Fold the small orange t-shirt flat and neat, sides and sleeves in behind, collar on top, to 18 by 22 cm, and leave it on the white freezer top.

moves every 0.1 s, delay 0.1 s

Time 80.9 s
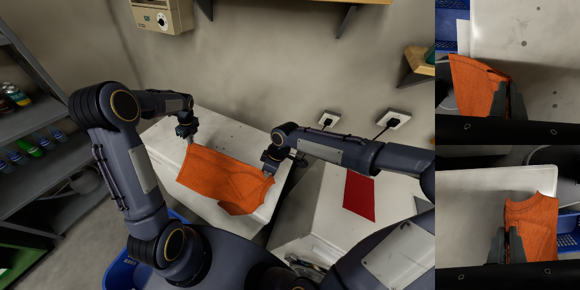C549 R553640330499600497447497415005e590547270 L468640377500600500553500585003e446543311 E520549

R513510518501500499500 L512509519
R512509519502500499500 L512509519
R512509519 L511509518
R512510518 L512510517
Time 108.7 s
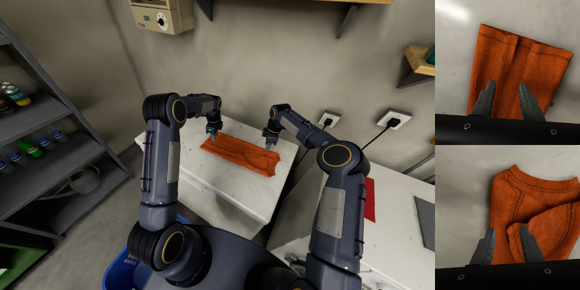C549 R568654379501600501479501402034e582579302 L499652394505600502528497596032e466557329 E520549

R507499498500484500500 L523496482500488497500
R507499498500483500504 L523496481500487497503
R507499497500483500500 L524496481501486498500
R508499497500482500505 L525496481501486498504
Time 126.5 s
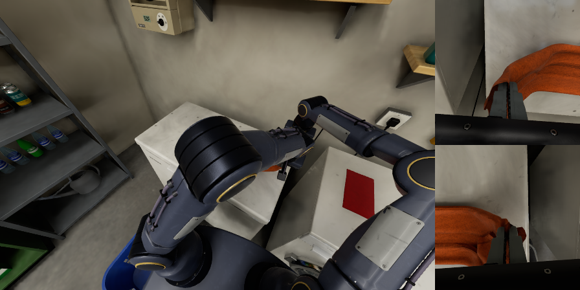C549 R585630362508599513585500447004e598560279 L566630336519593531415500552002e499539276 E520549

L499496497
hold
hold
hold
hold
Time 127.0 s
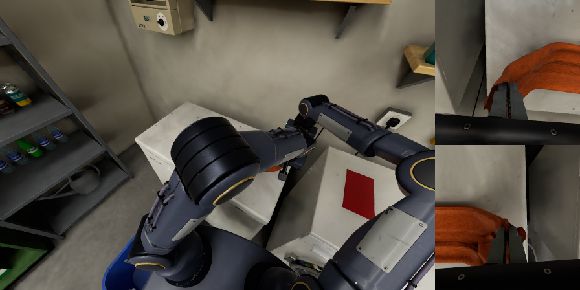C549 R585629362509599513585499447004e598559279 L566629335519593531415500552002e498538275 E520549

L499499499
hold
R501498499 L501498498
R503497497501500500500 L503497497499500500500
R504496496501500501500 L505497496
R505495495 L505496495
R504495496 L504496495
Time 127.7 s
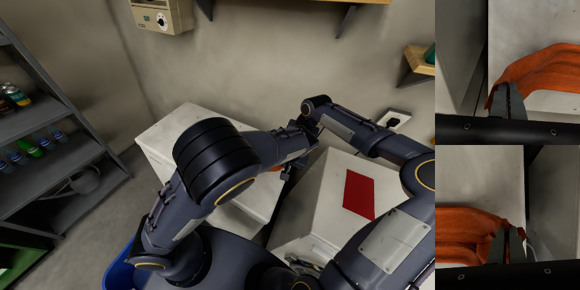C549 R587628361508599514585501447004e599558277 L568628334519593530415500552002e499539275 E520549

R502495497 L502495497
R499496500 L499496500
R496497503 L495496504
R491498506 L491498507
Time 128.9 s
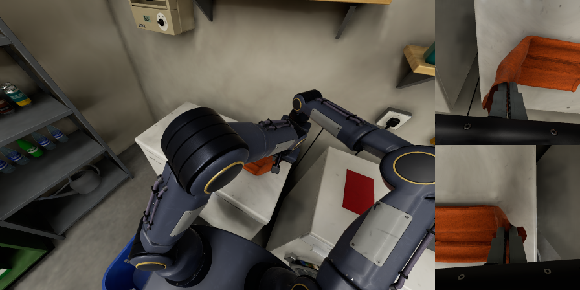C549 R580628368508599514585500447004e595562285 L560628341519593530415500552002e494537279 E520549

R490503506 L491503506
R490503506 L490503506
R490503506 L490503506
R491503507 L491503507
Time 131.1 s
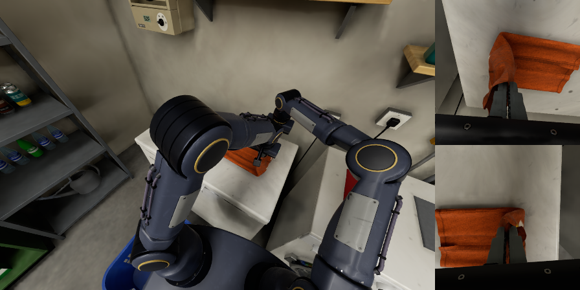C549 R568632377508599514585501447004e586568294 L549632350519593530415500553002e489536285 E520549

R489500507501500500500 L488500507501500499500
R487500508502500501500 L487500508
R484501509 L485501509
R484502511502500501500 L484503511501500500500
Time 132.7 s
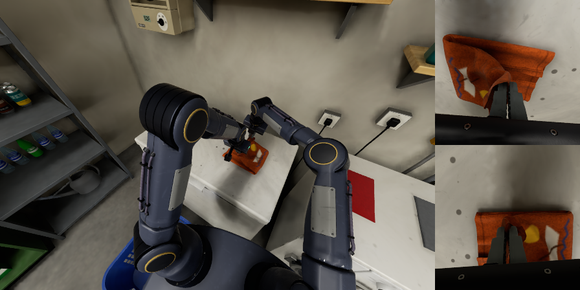C549 R546646393502597523584511447004e572580306 L526647366520592533415500553002e482539299 E520549

R495508502501500501500 L496507502
R498504501 L497504501
hold
hold
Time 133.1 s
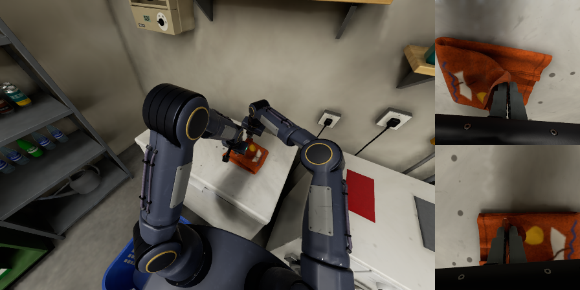C549 R544649394501597524584512447004e572582307 L525649367520592533415500553002e482540301 E520549

hold
hold
hold
L501499499
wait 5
R499502499 L499502499
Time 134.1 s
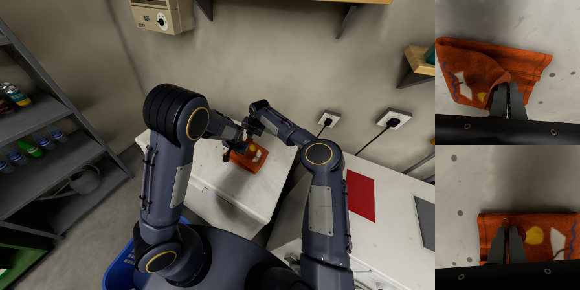C549 R545649394501597524584512447004e572582307 L525649367520592533415500553002e482540301 E520549

R498505500 L498505499
R497508501 L497508500
R497509502 L497510501
R497511502 L497511501
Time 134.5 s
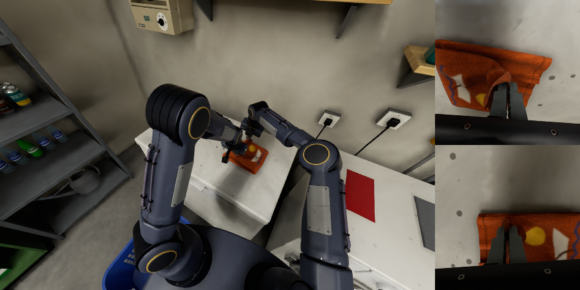C549 R544652395501597523584512447004e571584308 L524652368520592533415500553002e483541303 E520549

R497511502 L497512501499500500500
R497513501 L496513500
R497513501 L496513501
R498512501 L497511500499500500500
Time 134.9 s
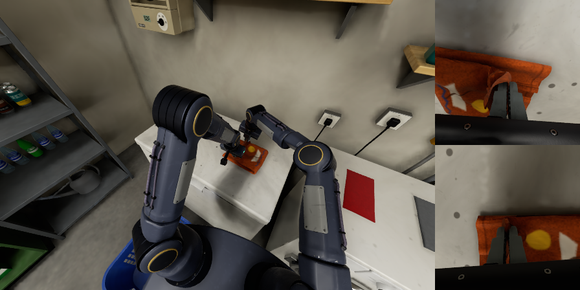C549 R542658396501597524584512447004e569587309 L523658368520593532415500553002e483543307 E520549

R499511501 L498510500
R499508501 L498508500
R500506500 L499507499500500501500
R500503499
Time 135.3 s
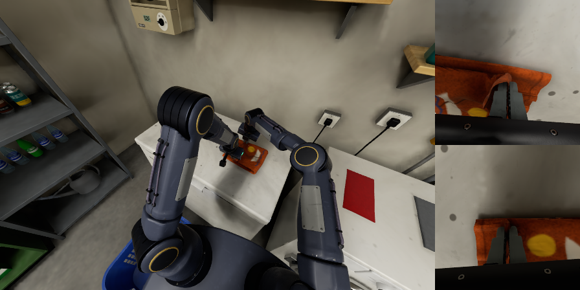C549 R542662396501597524584512447004e568590310 L522662369520593531415500553002e485545310 E520549

L500500499
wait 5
R501500499
hold
hold
hold
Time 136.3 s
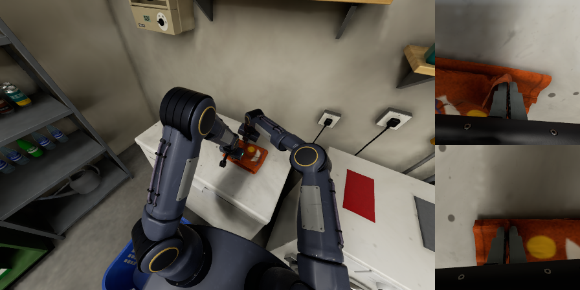C549 R542662396501597524584512447004e569590310 L522662369519593531415500553002e485545310 E520549

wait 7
R499499499 L498500498
R498499500501499499500 L497500498499500500500
L496500497
R499500500 L497499497
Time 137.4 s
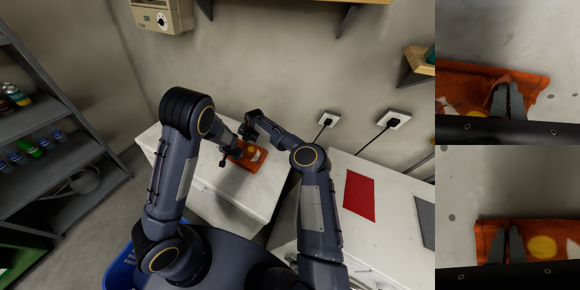C549 R542662397501597524585512448004e568590310 L521663368519593530415500553002e484545310 E520549

L497499497
R499499499 L497499497
R499499499
hold
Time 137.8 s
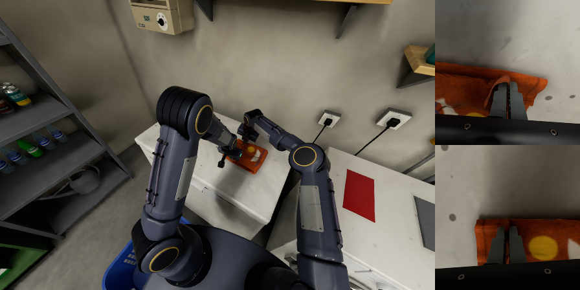C549 R541662397501597524585512448004e568590310 L520662368519593530415500553002e483545310 E520549

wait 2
R499499501500501501510 L498499499500500500510
R497499502500501501516 L497498500500500501518
R496498503501500502500 L495498502
R496498503502500503526 L495498502500501500523
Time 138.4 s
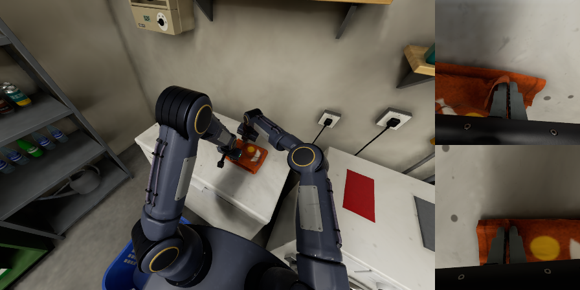C549 R540662398501597524584512447010e567591311 L519662368518594530415500553014e483545310 E520549

R496498502502500504500 L495497503
R494497502502500503504 L496497502500500500504
R494495502502500503500 L496496503
R494494503503500504500 L495494503
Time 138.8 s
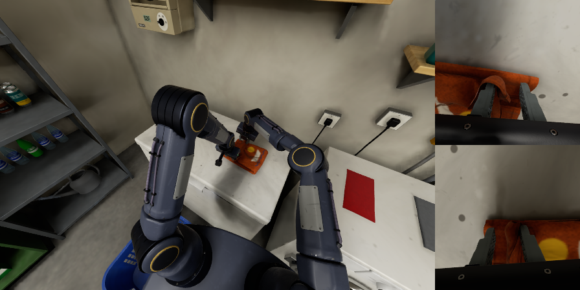C549 R538661399496596527583518448034e567591311 L517661369519594530415500553033e480544310 E520549

R495493503503500504500 L494492503
R494490504503500504500e504503500 L494490503
R494487503502500503500 L494488504
R495485503 L494485504
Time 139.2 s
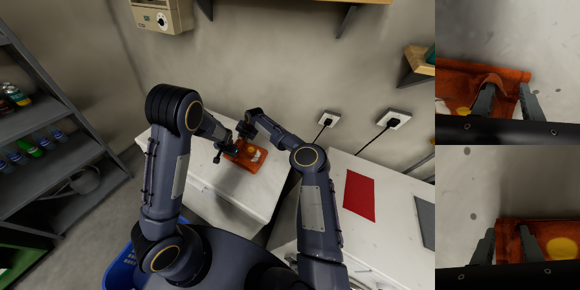C549 R536658401491595530582525449034e569591311 L515658371519594530415500553033e477543310 E520549

R495480502502501500500 L495481502e494493491
R496477501504501499500 L496477500
R499473500504501498500 L498473498
R500473499504501498500 L498473498
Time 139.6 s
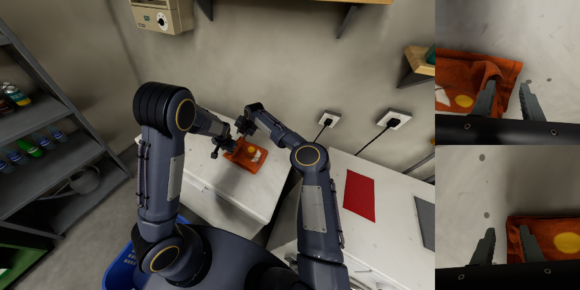C549 R534650402491594534582526449034e568586309 L513650372519594530415500553033e473539305 E520549

R500482499 L499483498
L500493499
hold
hold
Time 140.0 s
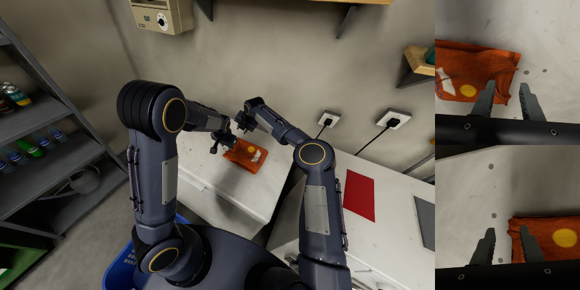C549 R534644403493593537582527449034e568583308 L512644372519594530415500553033e472538302 E520549

hold
R500499498
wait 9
R502496496499503500503 L499497498500502501503
R504493493499507500507 L497494497500503501507
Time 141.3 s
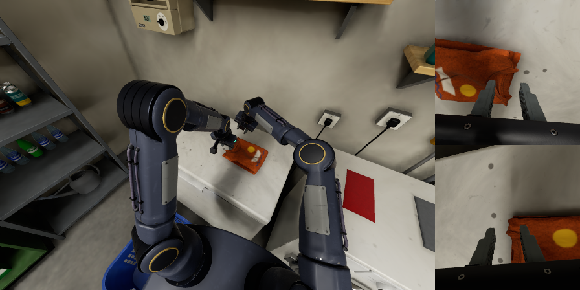C549 R534644402493593536581526447034e568583308 L512644372519594530416500554033e471538302 E520549

R505491491498509501500 L496492497499504501500
R506490490498510502506 L496491497499505502511
R507490489498510502500 L496491498498506502500
R508489488497511502505 L495490497498506502506
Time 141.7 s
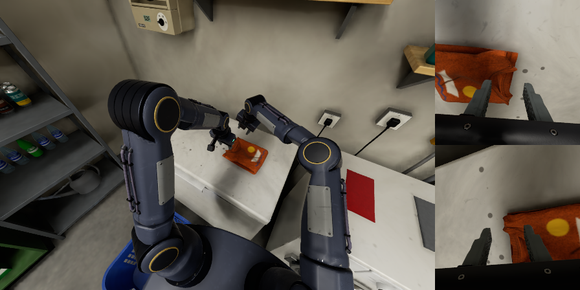C549 R537640398496594534572526436046e569578306 L510640371518595527420499560044e468537301 E520549

R508489487496513502500 L494489497498506503500
R508488487497514502506 L494488496498507503505
R509487486497514502500 L494488497498507503500
R510486485496515502506 L493488497498508503507
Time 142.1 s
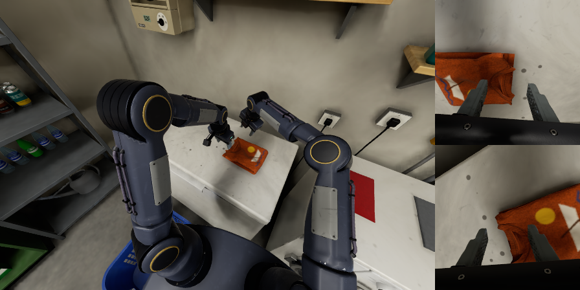C549 R540635393500595530557525422057e571573303 L508636370517596522426498568055e465536300 E520549

R510487485496516502500 L493488496498508503500
R509488484496516502506 L493488496498508503506
R510487484496516502500 L493488496498509503500
R510487484496517503507 L493488496498509504506
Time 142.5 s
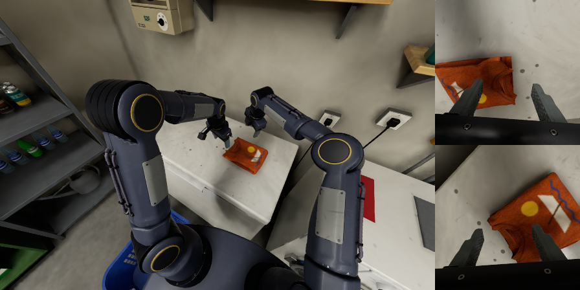C549 R545630387503597524536521409069e572569300 L505631369515597517436497576068e461536300 E520549

R510488483496517503500 L492488496498509504500
R510489483496517503506 L493488497497509503507
R511489484496517502500 L492490496497508503500
R510490483495517502506 L492490496498508504506
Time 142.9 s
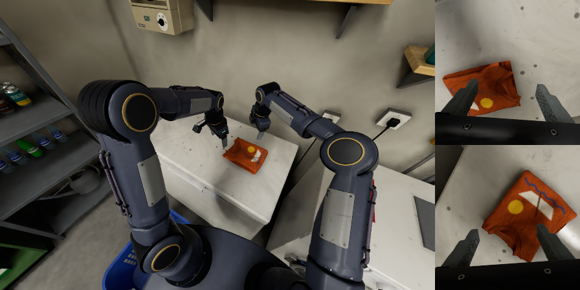C549 R549625381505598518510517402082e574564297 L501626368512599511446497584081e459535299 E520549

R510490483495517503500 L492490496498508504500
R510491484496516503506e508496495 L493490496497508503506
R510492484497516502500e508496495 L493491497497508503500
R508493485496515502505 L493492496498508503505
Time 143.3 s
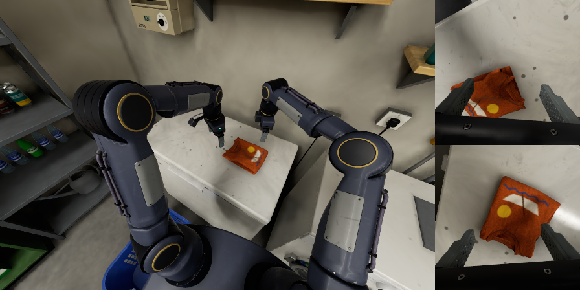C549 R553622374504599511485511402094e577562294 L498623367508599506457498590093e458535299 E520549

R507493486496514502500 L493492496498508503500
R508493486497514502505 L493492497498507503504
R507494487497513502500 L494494497498506503500
R507494488497512502503 L495494497499506503504
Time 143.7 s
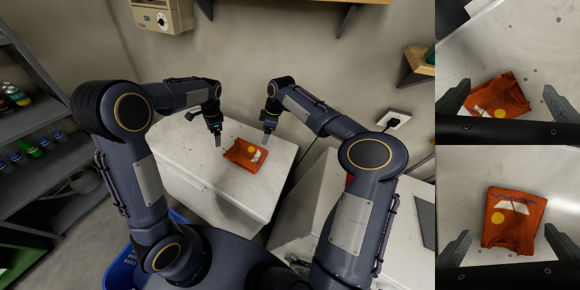C549 R556619369503600505465506407104e578559291 L495619366504600503467499594102e457535299 E520549

R506496489497511502500 L495494497499506502500
R506496489497510502503 L495494498499506502503
R505496490498509501500 L496496498498505502500
R504496492498508501500 L497496498499504502500
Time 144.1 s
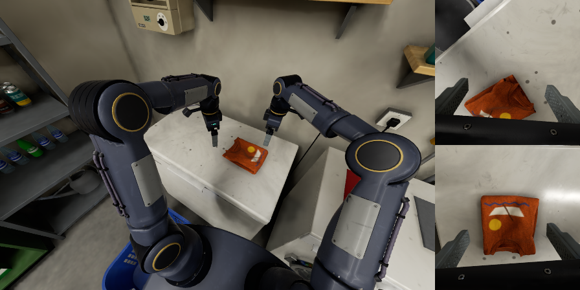C549 R558617365501600501451501413110e580557289 L493617366501600501475500597109e457535299 E520549

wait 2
R500499498
hold
L501500498500500500496
L505504498500498500500
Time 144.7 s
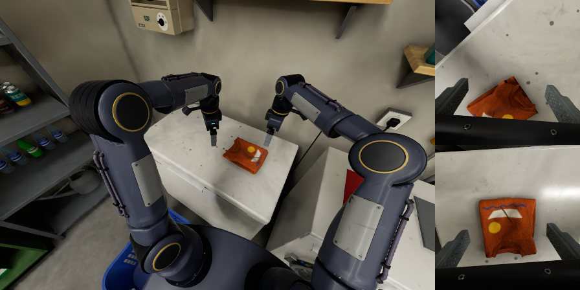C549 R559617364500600499448500415110e580557288 L493617365500600500477500597109e457535299 E520549

L511509498500495500491
L515513499500493500500
L518515498500492500486
L520517498500491500500
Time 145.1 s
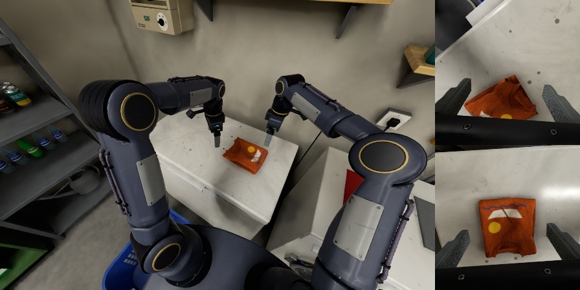C549 R559617364500600499448500415110e580557288 L497622365500600500470500595095e461536301 E520549

L522518498500490500493
L524520498500489499500
L525521498500489499492
L526523498500489500500
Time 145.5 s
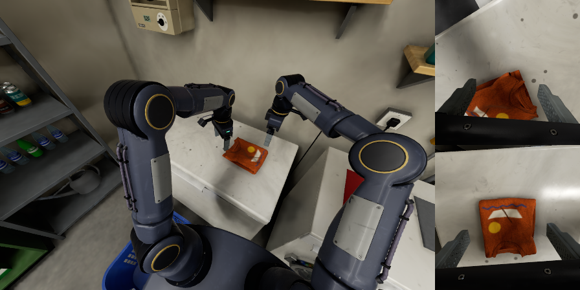C549 R559617364500600499448500415110e580557288 L507630365500600500455500589081e469539305 E520549

L526523498500488500493
L527524498500488500500
L526523498501488500492
L526522498501488500500e529512506
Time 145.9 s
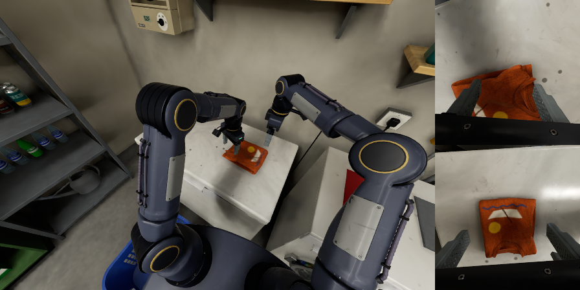C549 R559617364500600499448500415110e580557288 L518640364500600500441500581066e480543309 E520549

L525521498500488499494e528513506
L525521498500489499500
L522520498500490500495
L520517498500491500500
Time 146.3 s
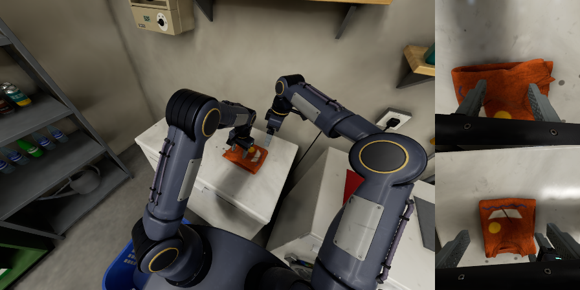C549 R559617364500600500448500415110e580557288 L529650364500600500428500569054e491549311 E520549

L518516498500492500496
L516513498500493500500
L513511498501494499500
L507506499
